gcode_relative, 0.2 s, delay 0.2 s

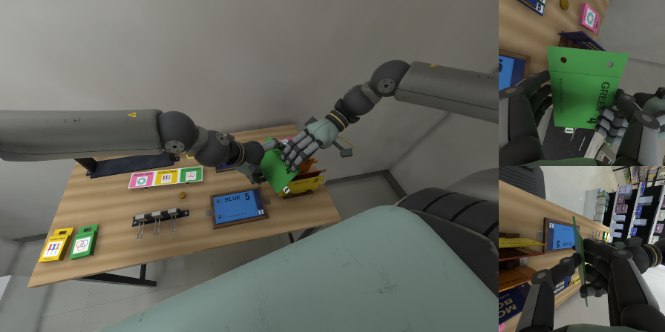R 370 -258 218, -14 81 -57, -10 56 82, 0, tips 0 -8 143, 23 8 146, 0 8 146, -23 8 146. L 413 -213 190, 12 -70 -70, 13 -69 71, 95, tips 0 59 145, 23 -54 146, 0 -54 146, -23 -54 146. Base. Head -22 55. Camera 121 -29 656, 53 -21 -82, -37 -93 0

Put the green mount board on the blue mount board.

T1 G91 G1 X0.3 Y-2.7 Z2.4
T1 M100 (thumb) 0.0 -6.1 1.6
T1 M100 (index) 0.0 4.9 2.4
T1 M100 (middle) 0.0 3.0 1.2
T1 M100 (ring) 0.0 4.7 1.9
T2 G91 G1 X0.0 Y0.0 Z0.0 A0.0 B0.0 C0.0 S80.5
